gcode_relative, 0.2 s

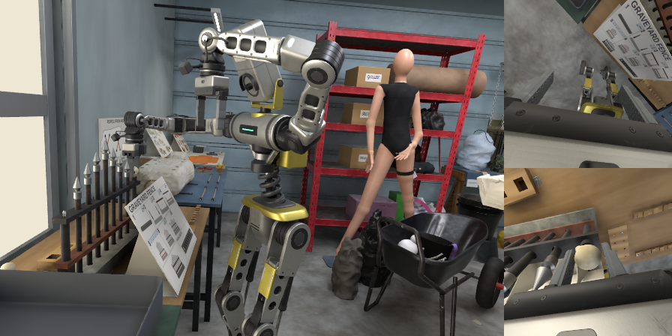R 438 -312 275, 0 -1 -100, -56 -83 1, 46. L 358 188 505, 0 0 -100, 0 -100 0, 110. Base. Camera 733 966 541, -55 -82 -17, -83 55 7

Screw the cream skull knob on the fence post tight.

T1 G91 G1 X0.4 Y0.3 Z0.1 A-0.1 B0.1 C24.0 S45.6
